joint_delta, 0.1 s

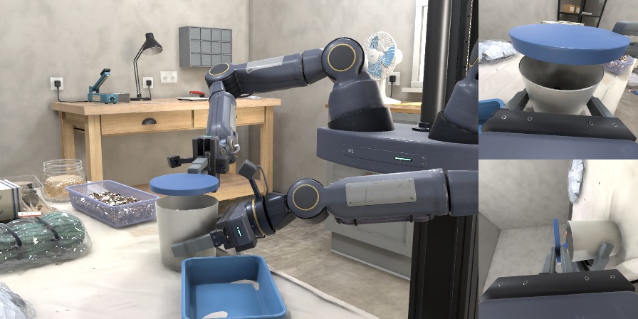R joints 57 82 46 100 91 29 -106, 581 -120 860, 74 67 -4, -3 -3 -100, 9. L joints 39 114 68 79 30 -13 27, 628 -68 760, 63 -69 -34, -74 -67 -1, 102. Torso joints 528. Camera 1050 620 1042, -60 -78 -17, -79 61 0

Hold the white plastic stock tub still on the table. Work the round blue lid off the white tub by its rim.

R520448481489421532615491 L500500500499501502501508
